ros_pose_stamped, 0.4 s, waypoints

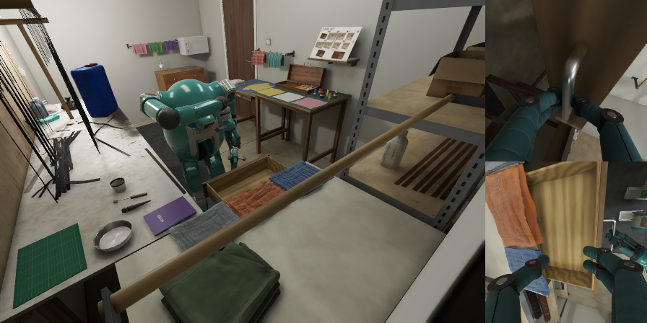R 352 94 983, 35 9 -93, -93 -6 -35, 49, tips 0 -34 146, 12 33 147, -12 33 147. L 265 119 743, 85 -43 -31, 36 2 93, 0, tips 0 8 144, 12 2 143, -12 -8 146. Base. Camera 1284 -378 1554, -74 40 -54, 51 86 -5
right_pose: {position: {x: 0.3521, y: 0.0939, z: 0.9831}, orientation: {x: -0.723, y: 0.666, z: -0.097, w: 0.153}}
right_gripper: {position: 0.0491}
right_thumb: {thumb_x: 0.0000, thumb_y: -0.0336, thumb_z: 0.1455}
right_index: {index_x: 0.0115, index_y: 0.0326, index_z: 0.1465}
right_middle: {middle_x: -0.0115, middle_y: 0.0327, middle_z: 0.1466}
left_pose: {position: {x: 0.2653, y: 0.1193, z: 0.7430}, orientation: {x: 0.650, y: 0.483, z: 0.259, w: 0.526}}
left_gripper: {position: 0.0000}
left_thumb: {thumb_x: 0.0000, thumb_y: 0.0085, thumb_z: 0.1441}
left_index: {index_x: 0.0115, index_y: 0.0023, index_z: 0.1432}
left_middle: {middle_x: -0.0115, middle_y: -0.0080, middle_z: 0.1465}
base: {forward: 0.0000, left: 0.0000, turn_left: 0.000}

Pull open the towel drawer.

right_pose: {position: {x: 0.3513, y: 0.0940, z: 0.9833}, orientation: {x: -0.723, y: 0.666, z: -0.098, w: 0.154}}
right_gripper: {position: 0.0495}
right_thumb: {thumb_x: 0.0000, thumb_y: -0.0333, thumb_z: 0.1455}
right_index: {index_x: 0.0115, index_y: 0.0329, index_z: 0.1465}
right_middle: {middle_x: -0.0115, middle_y: 0.0321, middle_z: 0.1466}
left_pose: {position: {x: 0.2424, y: 0.1188, z: 0.7438}, orientation: {x: 0.650, y: 0.491, z: 0.250, w: 0.523}}
left_thumb: {thumb_x: 0.0000, thumb_y: -0.0109, thumb_z: 0.1335}
left_index: {index_x: 0.0115, index_y: 0.0118, index_z: 0.1377}
left_middle: {middle_x: -0.0115, middle_y: 0.0160, middle_z: 0.1328}
base: {forward: 0.0002, left: 0.0001, turn_left: 0.000}
